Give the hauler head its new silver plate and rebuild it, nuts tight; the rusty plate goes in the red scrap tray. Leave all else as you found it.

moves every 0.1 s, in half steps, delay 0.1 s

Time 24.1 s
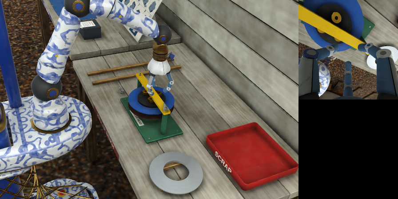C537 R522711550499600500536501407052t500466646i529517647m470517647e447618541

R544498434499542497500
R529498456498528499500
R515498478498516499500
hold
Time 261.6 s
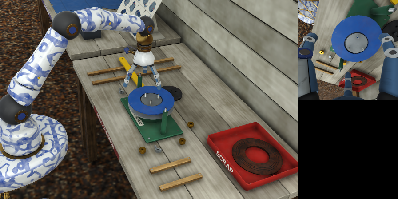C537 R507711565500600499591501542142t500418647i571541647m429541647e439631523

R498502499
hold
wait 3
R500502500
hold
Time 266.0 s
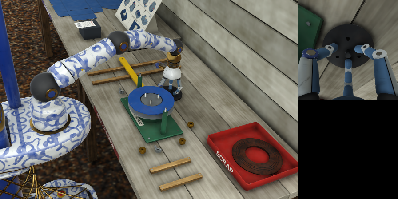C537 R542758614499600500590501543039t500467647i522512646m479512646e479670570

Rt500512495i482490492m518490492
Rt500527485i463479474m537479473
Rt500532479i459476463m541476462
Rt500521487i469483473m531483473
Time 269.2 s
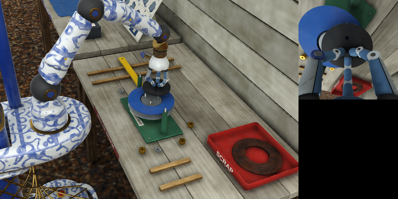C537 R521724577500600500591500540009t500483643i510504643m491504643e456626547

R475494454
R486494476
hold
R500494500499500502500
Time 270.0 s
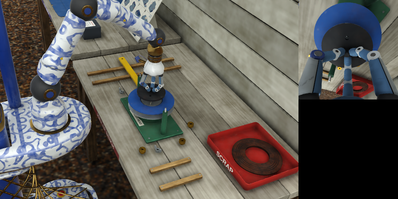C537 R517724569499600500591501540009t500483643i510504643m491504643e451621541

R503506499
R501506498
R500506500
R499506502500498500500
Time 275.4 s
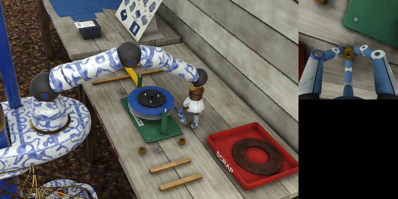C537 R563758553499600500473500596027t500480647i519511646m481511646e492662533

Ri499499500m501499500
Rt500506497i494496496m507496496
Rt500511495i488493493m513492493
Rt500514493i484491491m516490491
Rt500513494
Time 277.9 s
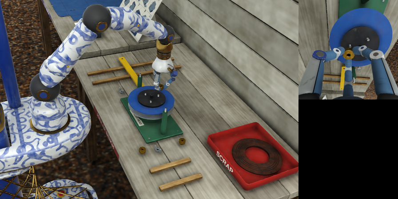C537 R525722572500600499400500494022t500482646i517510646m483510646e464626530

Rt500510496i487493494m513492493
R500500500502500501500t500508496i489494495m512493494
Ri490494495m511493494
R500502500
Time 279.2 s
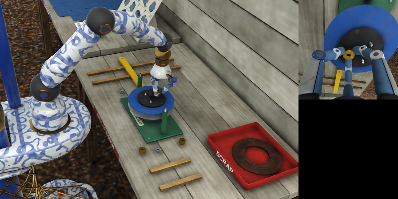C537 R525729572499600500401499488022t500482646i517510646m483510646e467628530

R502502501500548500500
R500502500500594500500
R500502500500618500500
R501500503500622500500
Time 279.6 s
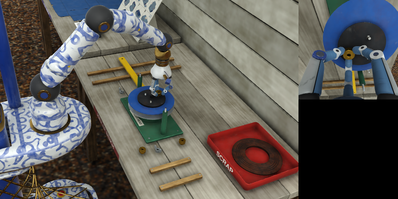C537 R525730572499600500405499532022t500482646i517510646m483511646e466628532

R501500503500622500500
R501502503500622500500
R501502503500622500500
R501500503500622500500
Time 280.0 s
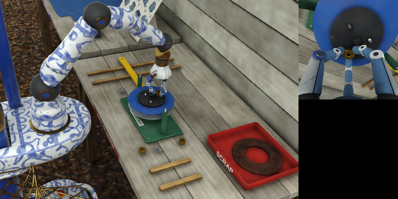C537 R525730572499600500465500594022t500482646i518509646m484511646e463627537

R501500503500624500500
R503502503500624500500i482494491m513490492
R504502502500622500500
R504500502501622498500
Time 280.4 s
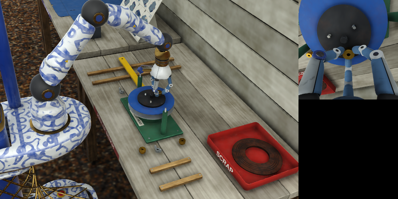C537 R524730572499600500560501580022t500482646i517509646m484510645e460627543

R504500502501622498500
R504500502500624500500
R504500502500622500500
R504500502499622497500i484495492m514491493
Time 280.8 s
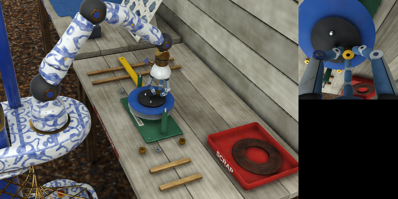C537 R524730572499600500599501515022t500481646i517509646m483509646e459627547

R504500500499622497500
R504500500500624500500e487508534
R504500500500624500500
R503500499501624498500i486494493m516492492
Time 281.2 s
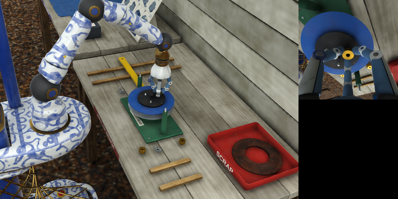C537 R524730572499600500575501433022t500481646i516510645m482509646e456628553

R503500499499622497500
R503500499498622499500
R503500499500622500500
R503500499501622498500
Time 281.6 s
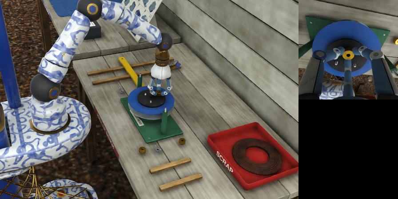C537 R525730572499600500484500401022t500482646i516510645m482509646e453631561

R503500499499622497500
R503500499498614499500i486492493
R502500501500572500500
R500500500500528500500
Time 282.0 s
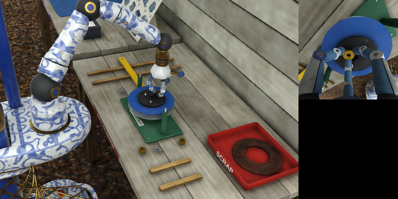C537 R525730572499600500423499436022t500483646i516510646m482510646e452633566

hold
hold
Rt500509496i488494494m512493494
R501500498500498500500t500503498i496498498m504497498
R500500500500496500500t500499500i501500500m499500500
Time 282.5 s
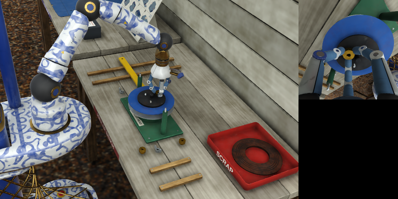C537 R525730572499600500420499440022t500482646i517510646m482510646e451633566

R500500500500488500500t500499500i501500500m499501500
R500496500500448500500t500498500i501501500m499501500
R500490500500406500500t500498500i502501500m498501500
R500492500500384500500t500497500i503501500m498501500
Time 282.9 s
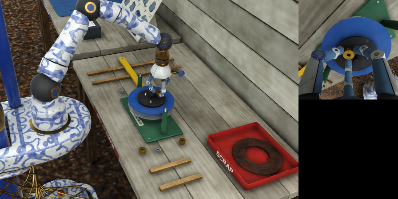C537 R525729572499600500438499421027t500480646i519511646m480512647e452633565

R500496500500380500500t500498500i502501500
R500500500500380500500t500498500
R498498499500380500500t500498500
R498498499500380500500
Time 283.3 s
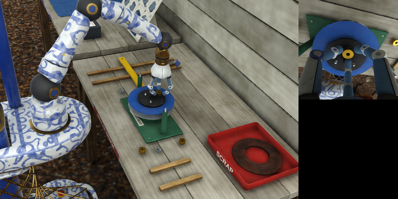C537 R525729572500600500521500402032t500477646i521512646m479512647e454629558

R500500500500380500500
R500500500500380500500i501500500
R500500500499380502500e509496480
R498500499499380502500
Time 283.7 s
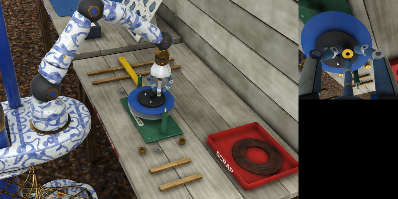C537 R525728572500600500593500464033t500476646i521512646m479512647e456627551

R500500500499380502500
R500500500502378501500
R500500500502380501500
R500500500500380500500
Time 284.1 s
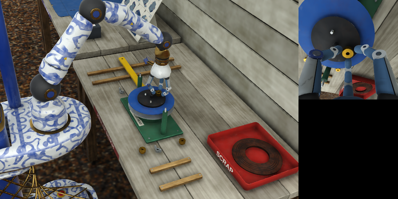C537 R524729572499600500592500540033t500476646i522512646m479512647e458627547

R500498500500380500500
R500498500500380500500
R501500498500380500500
R500500500500380500500
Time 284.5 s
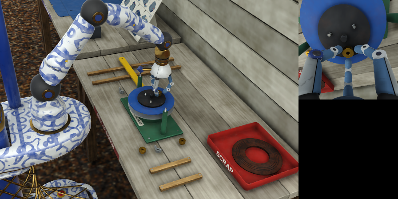C537 R525728572500600500528500596033t500476646i522512646m479512647e460626542

R500500500500380500500
R500500500500380500500
R500500500500380500500
R500500500500380500500
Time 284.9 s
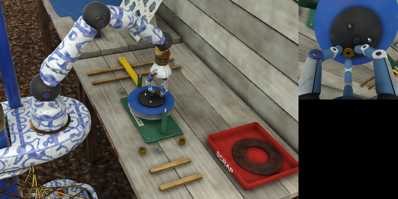C537 R525729572500600500444500583033t500476646i522512646m479512647e463627537

R498500499500380500500
R498504499500380500500e510506483
R500508500500388500500
R500506500500428500500
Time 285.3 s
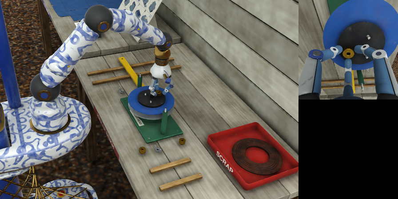C537 R524729572499600500400500510033t500476646i522512646m479512647e465628532

R501500498500472500500
hold
hold
R500500500500504500500t500502500i498499500m502499500
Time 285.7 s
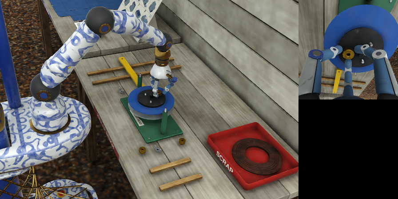C537 R525729572499600500401499487033t500476646i522512646m479512647e466628530

Rt500504500i496498500m504497500
R500500500500504500500t500504500
R500500500500504500500t500504500i496498500m504497500
Rt500504500i496498500m502499500
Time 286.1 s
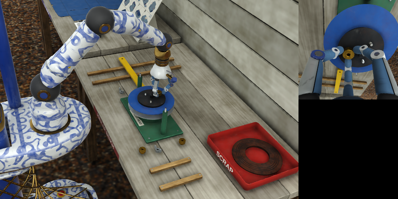C537 R525730572499600500401499490026t500479646i519511647m481510647e466628531

R500500500500510500500t500502499i497498498m504498498
R500500500500552500500t500506497i491495495m510495495
R500500500500594500500t500511495i485492492m515491492
R500498500500616500500t500512494i484491491m516490491
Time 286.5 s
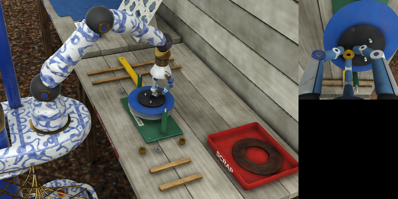C537 R525730572499600500401499516023t500481646i518510646m483510646e466628532

R500498500500620500500i484492492m515490492
R500498500500620500500
R500498500500620500500m514490492
R500498500500620500500
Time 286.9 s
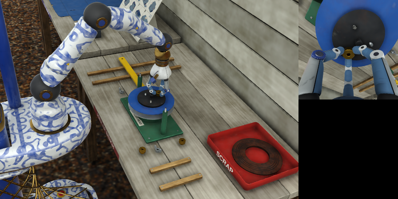C537 R525730572499600500448500586022t500481646i518509646m484510646e463627536

R500498500500620500500
R500498500500620500500
R499498502498622499500
R499498502498620499500
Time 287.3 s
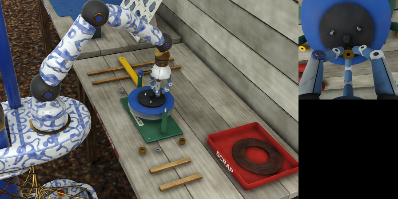C537 R524730572499600500533500594022t500481646i518509646m484509646e461627541

R500498500500620500500
R500498500500620500500
R500498500500620500500
R500498500501620498500
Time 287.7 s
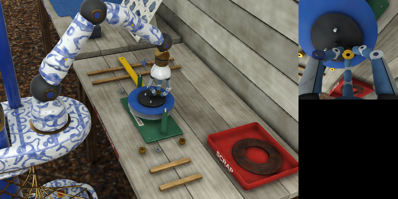C537 R524730572499600499594501534022t500481646i517509646m483509646e459627547

R500498500501620498500
R500498500500620500500e487506534
R502498501500620500500
R502498501500620500500
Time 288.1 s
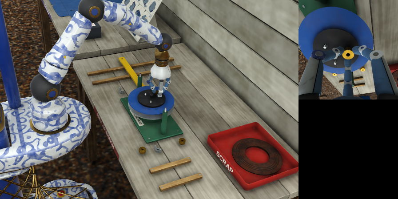C537 R524730572499600500587501450022t500481646i517509646m483509646e456628552

R500498500500622500500
R500498500500620500500
R500498500499620497500
R500498500498620499500
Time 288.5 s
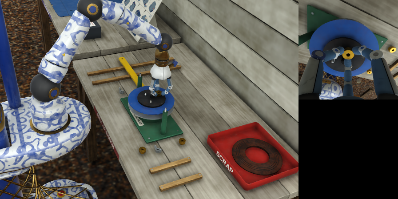C537 R524730572499600500516500401022t500481646i517510646m483509646e454630558

R500498500500620500500
R502498501501620498500
R500498500501612498500
R500498500500572500500
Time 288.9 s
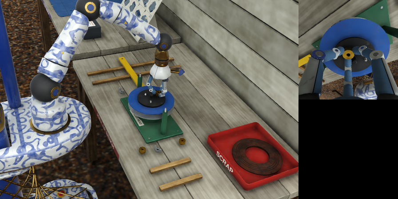C537 R524730572500600500435500424022t500481646i517510646m483509646e452632565

hold
R500496500500504500500
hold
Rt500509496i489494494m511493494
Rt500503499i496498498m504497498
R500498500500498500500t500499500i501500500m499500500
R500498500500496500500t500499500i501500500m499500500
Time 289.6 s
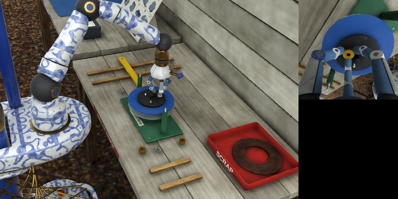C537 R524730572499600500420500440023t500481646i517510646m483509646e451633567

R500498500500488500500t500498500i501501500m499501500
R500494500500448500500t500498500i501501500m498501500
R501490498500406500500i501501500
R501492498500384500500
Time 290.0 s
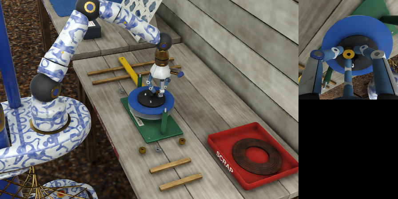C537 R524729572500600500431500427028t500478646i519512647m481510647e451633565

R500496500500380500500t500499500i501500500m499501500
R500500500500380500500t500499500i501500500m499501500
R500500500500380500500t500498500m499501500
R500500500500380500500
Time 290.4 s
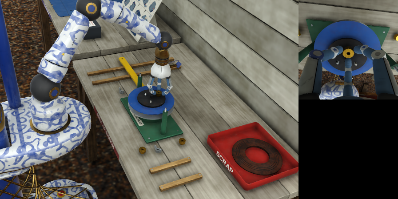C537 R524729572500600500511500401031t500477646i520512647m480512647e453629559

R500498500500380500500
R500500500500380500500
R500500500500380500500
R500500500500380500500e508496482
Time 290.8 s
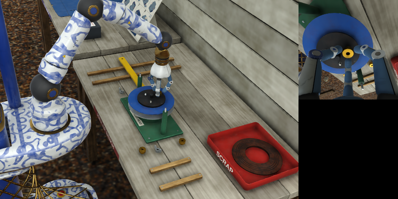C537 R525729572500600500589500454032t500475646i521512647m479512647e456627551

R498500499499380502500
R498500499499380502500
R501498498500380500500
R501498498500380500500
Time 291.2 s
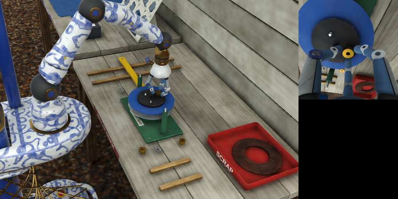C537 R524729572499600500596501529032t500475646i521512647m479512647e457627548

R500500500500380500500
R500500500500380500500
R500500500500380500500
R500500500500380500500
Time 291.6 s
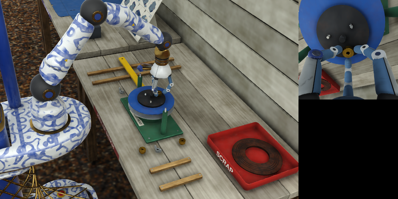C537 R524729572500600500538500592032t500475646i521512647m479512647e460626543

R500500500499380502500
R500500500500380500500
R500500500500380500500
R500498500500380500500
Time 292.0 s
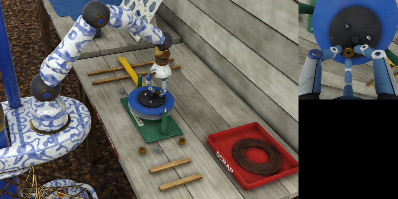C537 R524729572500600500453500588032t500475646i521512647m479512647e462627537

R500500500500380500500
R500506500500380500500
R498510499500386500500
R500506500500428500500
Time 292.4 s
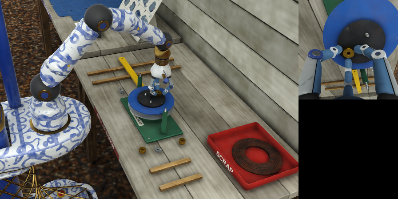C537 R524729572500600500402500520032t500475646i521512647m479512647e465628532

R500502500500474500500
hold
hold
Rt500502500i498499500m503499500
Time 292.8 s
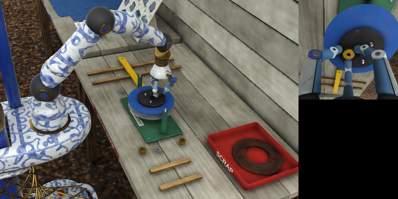C537 R524730572500600500401500488032t500476646i521512647m479512647e467628530

R500498500500502500500t500504500i496498500m505497500
R500498500500504500500i496498500
R500500500500504500500t500504501i496498500m505497500
R500500500500504500500t500504501i500500499m501500500
R500500500500512500500t500501500i498499499m502499499
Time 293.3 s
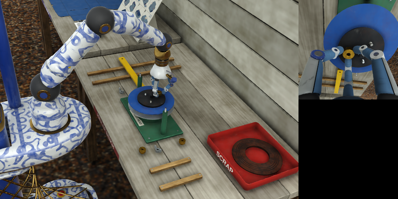C537 R524730572500600500401500490025t500479647i518511647m482510647e466628530

R500500500500552500500t500505497i491495496m509495496
R498500499500594500500t500509495i485492493m515491492
R500500500500616500500t500512494i481491491m518489490
R500498500500618500500t500512494m517489490e484496530
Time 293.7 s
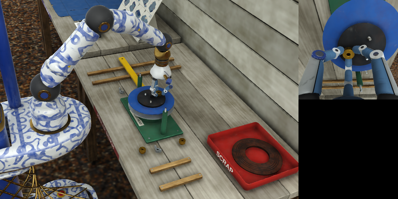C537 R524730572500600500407500536022t500481646i518509646m484510647e465628534

R500498500500620500500i482493491
R500500500500620500500
R500498500500620500500m516490491
R500498500500620500500
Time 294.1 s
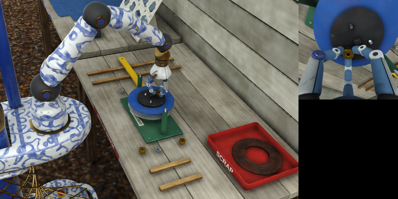C537 R524730572499600500468500595022t500481646i517509646m484509647e462627540

R500498500500622500500
R500498500500620500500
R500498500500620500500
R500498500500620500500
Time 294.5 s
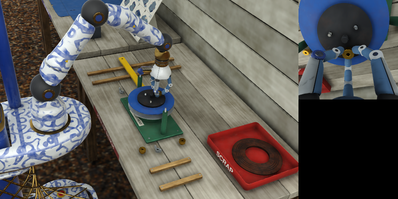C537 R524730572499600500543500590022t500481646i517508646m484509647e460627543

R500498500500620500500
R500498500500620500500i482494492
R500498500500620500500
R500498500500620500500
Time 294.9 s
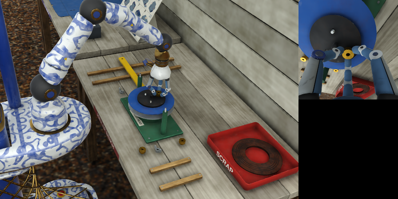C537 R524730572500600500597500524022t500481646i517509646m484509647e458627548

R500498500500620500500
R500498500500620500500e487508534
R500498500500620500500
R500498500500620500500
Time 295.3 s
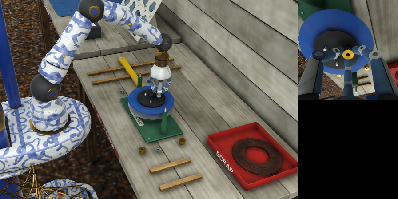C537 R524730572499600500573500432022t500481646i517509646m483509647e455629556

R500498500500620500500
R500498500500620500500
R500498500500620500500
R502498501500620500500
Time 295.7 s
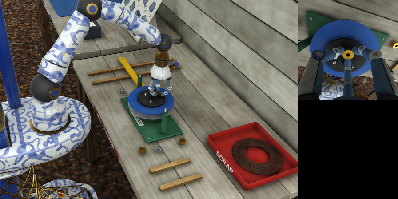C537 R524730572499600500505500400022t500481646i517509646m484509647e453630560

R502500501498620499500
R500498500498612499500
R500498500500572500500
hold
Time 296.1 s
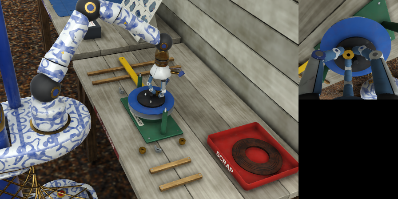C537 R524730572499600499423499436022t500481646i516510647m483509647e451634567

R500498500500504500500
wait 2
Rt500509496i487495494m514492493
R500498500501498498500t500503499i495498498m505497498
R500498500501496498500t500499500i501500500m499500500
